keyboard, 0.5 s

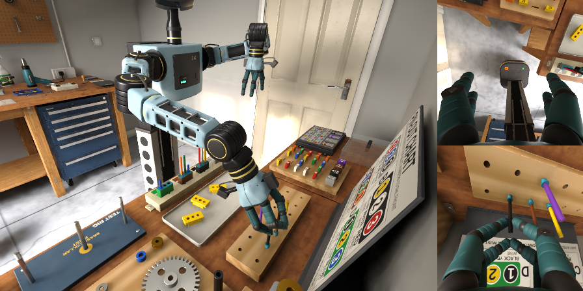R 134 378 357, 53 82 -23, 40 0 92, 3, tips 19 -9 131, 19 10 132, -19 5 126, -19 -5 126. L 152 221 963, 0 100 0, -48 0 -88, 112, tips 19 66 131, 19 -66 131, -19 -66 131, -19 66 131. Base. Camera 482, 1 46 89, 100 -2 0

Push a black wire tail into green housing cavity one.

R> a1 r6 x3 thumb 0 1 0 index 0 -4 -2 middle 0 -1 -1 ring 0 0 -1
